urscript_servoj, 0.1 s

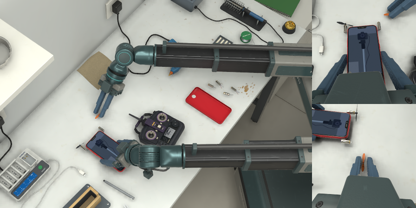R joints 9 161 175 34 -69 -61, 883 -179 16, 44 45 -78, 71 -70 0, 14. L joints -6 137 162 28 -59 -46, 854 -18 20, 46 -46 -76, -71 -71 0, 78. Torso joints 463. Camera 862 709 1636, -10 -48 -87, -99 14 3
servoj([0.1579, 0.161, 0.175, 0.5852, -1.1956, -1.0609]) # right
rq_move(210) # right
servoj([-0.1123, 0.137, 0.162, 0.4922, -1.0374, -0.8076]) # left
rq_move(6) # left
set_torso([0.463])

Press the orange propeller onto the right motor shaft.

rq_move(223) # right
servoj([-0.1127, 0.136, 0.161, 0.4906, -1.0365, -0.8073]) # left
rq_move(38) # left
